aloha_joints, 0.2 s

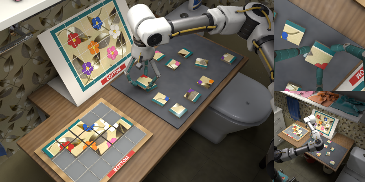R joints 114 51 -96 107 99 -98 61, 600 -277 65, -1 -9 -100, 99 -11 0, 54, tips 0 -29 199, 31 17 200, -30 18 199. Torso joints 246. Base. Camera 204 388 859, 36 -56 -74, -84 -55 1
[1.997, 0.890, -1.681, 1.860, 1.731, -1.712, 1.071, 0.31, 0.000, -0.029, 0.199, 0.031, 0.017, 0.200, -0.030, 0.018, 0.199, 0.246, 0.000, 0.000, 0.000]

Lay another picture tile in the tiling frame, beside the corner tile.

[1.975, 0.721, -1.654, 1.825, 1.752, -1.711, 1.216, 0.22, 0.000, -0.026, 0.198, 0.023, 0.015, 0.198, -0.023, 0.015, 0.198, 0.246, 0.000, 0.000, 0.000]
